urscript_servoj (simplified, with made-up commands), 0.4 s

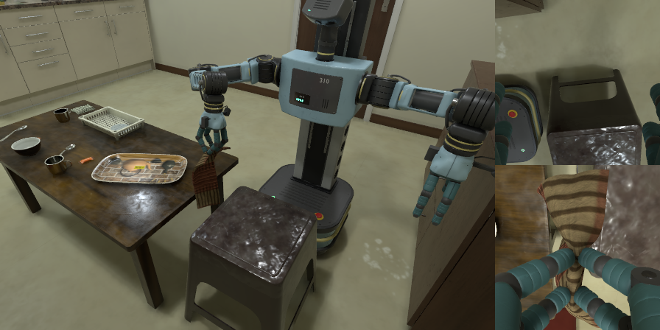R joints 83 46 -70 102 81 -101 -39, 503 -190 199, 14 0 -99, -4 100 -1, 1, tips 18 -9 130, 19 8 131, -19 3 130, -19 -14 130. L joints 108 66 -89 77 -87 109 7, 489 446 277, 0 0 -100, 100 -9 0, 112, tips 19 66 131, 19 -66 131, -19 -66 131, -19 66 131. Torso joints 366. Camera 1128 350 705, -69 -44 -57, -54 84 1
right: servoj([1.4474, 0.8020, -1.2250, 1.7833, 1.4189, -1.7557, -0.6759])
right: rq_move(253)
right: set_thumb([0.018, -0.009, 0.130])
right: set_index([0.019, 0.008, 0.131])
right: set_middle([-0.019, 0.003, 0.130])
right: set_ring([-0.019, -0.014, 0.130])
left: servoj([1.8927, 1.1525, -1.5525, 1.3426, -1.5138, 1.9002, 0.1150])
left: rq_move(0)
left: set_thumb([0.019, 0.066, 0.131])
left: set_index([0.019, -0.066, 0.131])
left: set_middle([-0.019, -0.066, 0.131])
left: set_ring([-0.019, 0.066, 0.131])
set_torso([0.366])

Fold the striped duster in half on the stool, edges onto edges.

right: servoj([1.3719, 0.5702, -1.2994, 1.6989, 1.3282, -1.6949, -0.5318])
right: rq_move(255)
right: set_thumb([0.018, 0.015, 0.115])
right: set_index([0.019, -0.029, 0.103])
right: set_middle([-0.019, -0.032, 0.102])
right: set_ring([-0.019, 0.023, 0.105])
